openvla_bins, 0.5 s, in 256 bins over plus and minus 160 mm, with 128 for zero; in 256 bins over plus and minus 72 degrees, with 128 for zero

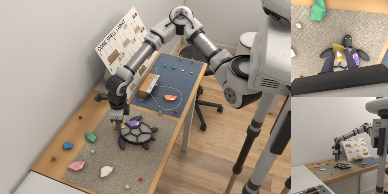R -111 116 1274, -1 71 70, 8 -70 71, 31. Base. Camera 1040, 0 -71 -70

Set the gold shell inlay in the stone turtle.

163 151 117 128 154 153 50 128 128 128
